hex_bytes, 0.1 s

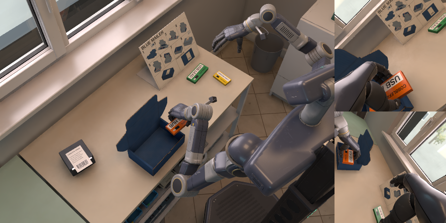R 281 1120 1105, -17 98 -2, -98 -18 -9, 96, tips 15 -12 123, 21 105 124, 4 106 125, -12 107 122, -27 101 104. L 77 1304 841, 0 100 1, 67 1 -74, 50, tips 16 -15 124, 21 -80 126, 4 -80 125, -13 -80 122, -28 -75 109. Base. Camera 1458, 0 83 56, 100 -1 0

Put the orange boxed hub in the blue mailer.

8008008008008008000008008008008008008008008008008008008008008008006D980081F7FB800781A18800800800800800800800800800800800800800800800800800800
